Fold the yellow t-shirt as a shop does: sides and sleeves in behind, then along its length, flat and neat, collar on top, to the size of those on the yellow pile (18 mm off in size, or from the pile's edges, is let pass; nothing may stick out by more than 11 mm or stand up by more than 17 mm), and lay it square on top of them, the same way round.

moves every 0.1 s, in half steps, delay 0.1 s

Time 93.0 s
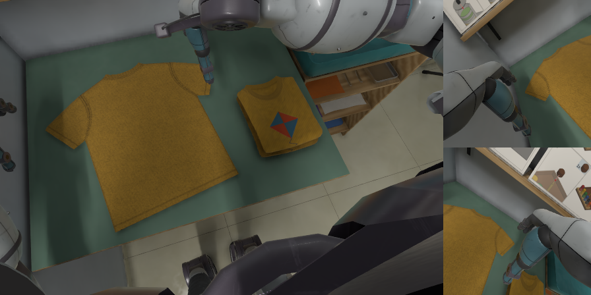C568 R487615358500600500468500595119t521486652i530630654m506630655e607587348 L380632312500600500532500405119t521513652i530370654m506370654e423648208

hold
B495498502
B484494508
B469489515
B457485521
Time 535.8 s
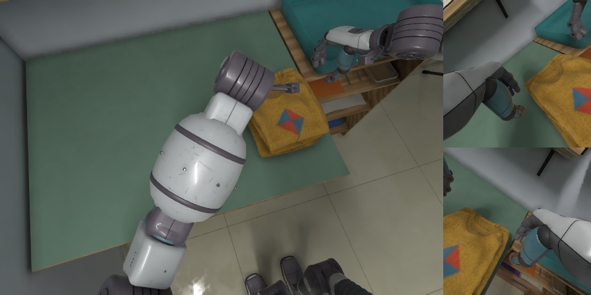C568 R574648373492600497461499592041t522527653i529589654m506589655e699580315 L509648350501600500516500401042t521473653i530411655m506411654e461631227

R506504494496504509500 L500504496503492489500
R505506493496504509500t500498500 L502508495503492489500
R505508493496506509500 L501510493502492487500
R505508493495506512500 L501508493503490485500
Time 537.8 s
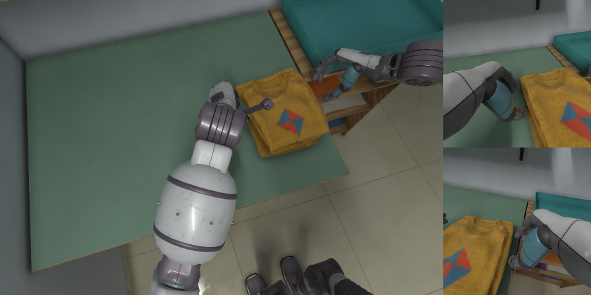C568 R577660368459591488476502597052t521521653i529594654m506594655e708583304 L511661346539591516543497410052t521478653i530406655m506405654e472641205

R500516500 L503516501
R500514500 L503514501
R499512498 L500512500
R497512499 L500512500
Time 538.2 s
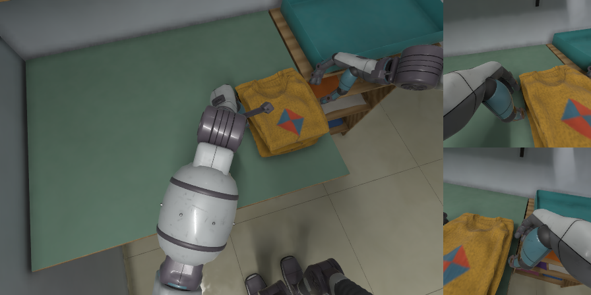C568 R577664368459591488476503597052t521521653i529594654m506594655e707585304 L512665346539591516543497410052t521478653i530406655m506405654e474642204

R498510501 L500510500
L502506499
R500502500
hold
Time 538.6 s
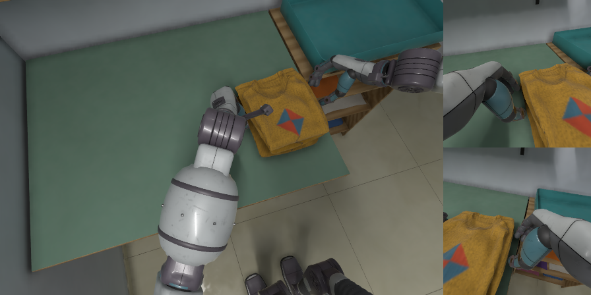C568 R576666368459591488476502597052t521521653i529594654m506594655e706586304 L512667346539591516543497410052t521478653i530406655m506405654e474642204

hold
L501500502
R497500499
L503500501
R497498499 L505500502
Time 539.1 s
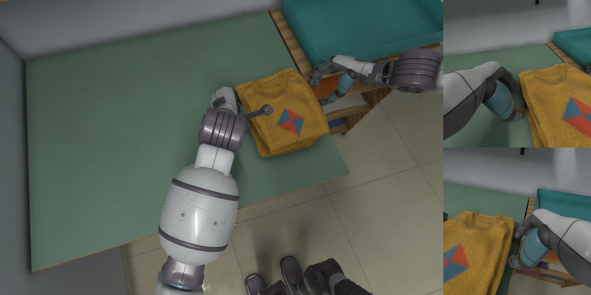C568 R576666368459591488476502597052t521521653i529594654m506594655e706586304 L512667346539591516543497410052t521478653i530406655m506405654e474642204

R497498499 L505500502
R496498497 L505500502
R495500498 L505498502
R495500498 L505498502
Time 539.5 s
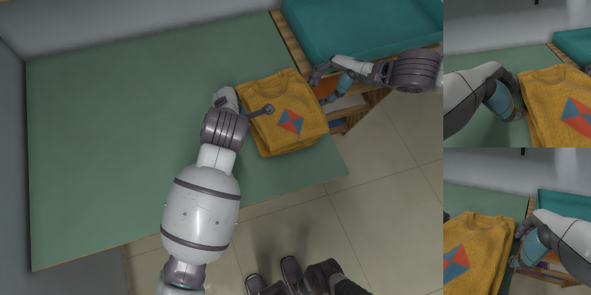C568 R575666367459591488476502597052t521521653i529594654m506594655e706587304 L514667347539591516543497410052t521478653i530406655m506405654e475642205

R495500498 L505500502
R495498498 L506500503
R495498498 L506498503
R495498498 L505498502
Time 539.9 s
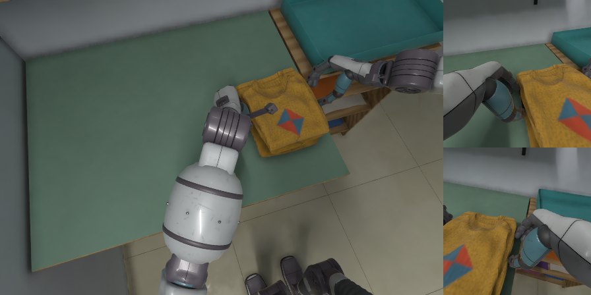C568 R574666367459591488476503597052t521521653i529594654m506594655e705587304 L515667347539591516543497410052t521478653i530406655m506405654e476643205

R495500498 L505500502
R495500498 L505500502
R496500497 L505500502
R496500497 L505500502
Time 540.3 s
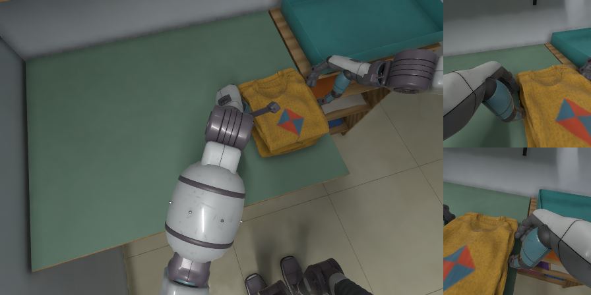C568 R573665367459591488477502597052t521521653i529594654m506594655e705588304 L516666348539591516543497410052t521478653i530406654m506405654e477643206

hold
R496500500 L503500501
hold
R497500499t501500500
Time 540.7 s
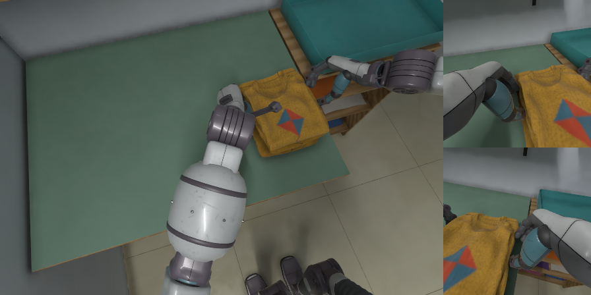C568 R572665367459591488476503597052t520521653i529594654m506594655e704588304 L517666348539591516543497410052t521478653i530406654m506405654e477643206

Rt502500500 Li501499500
hold
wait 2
R497500499i501501501 L503500501
hold
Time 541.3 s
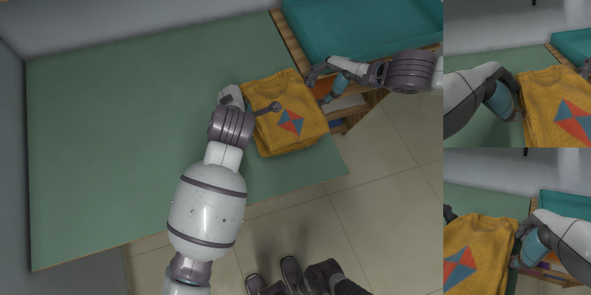C568 R572665366459591488476503597052t522521653i529594654m506594655e704588304 L517666348539591516543497410053t521478653i530405654m506405654e477643207

R496500500i501500500 L504500503i499500501
R495500498 L504500503
R495500498i499500500 L505500502
Ri499500500 L505502502
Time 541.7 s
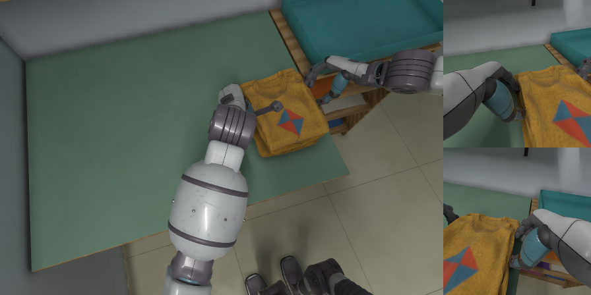C568 R571665366459591488476503597052t522521653i531595655m506594655e704589305 L517666348539591516543497410053t521478653i530405655m506405654e478643207

R495500498 L505502502i500501499
R495500498 L505502502
R495502498 L505500502
L505500502
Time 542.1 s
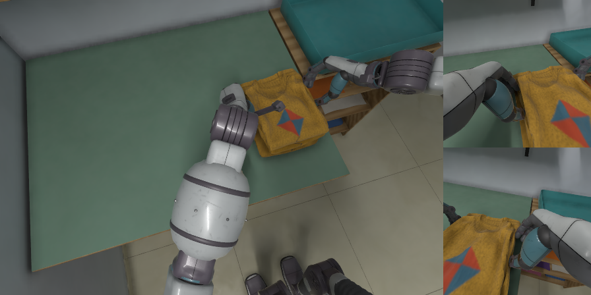C568 R570665366459591488476503597052t522521653i530595655m506594655e703589305 L518666348539591516543497410053t521478653i529405655m506405654e478644207

R496500497t500499500 L504500503i501500500
R497500499
R497500499 L501500502
hold
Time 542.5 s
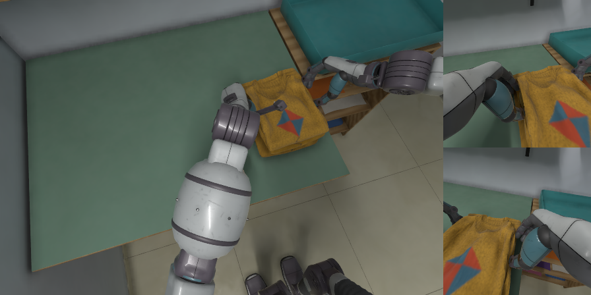C568 R570665366459591488476503597053t522521653i530595655m506594655e703590305 L519666349539591516543497410053t521478653i530406654m506405654e479644208

hold
hold
R498502501
hold
Lt501501500
hold
Rt500501500
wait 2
Ri501500500
hold
L500500500
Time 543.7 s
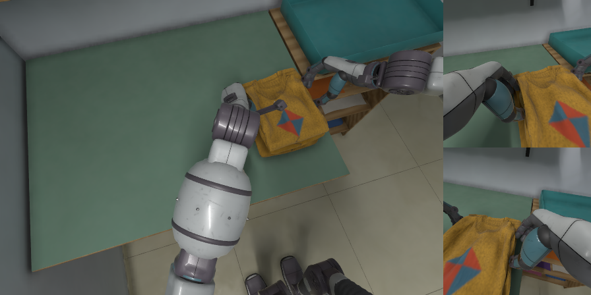C568 R569665366459591488476503597053t522521653i530594655m506594655e703590305 L519666349539591516543497410053t522479653i530406654m506405654e479644208

R503500501 L497500499t500499500
R505500502 L495500498
R505500502 L495500498
R506500503i499500500 L495500498
R506500503 L492500498i499500500
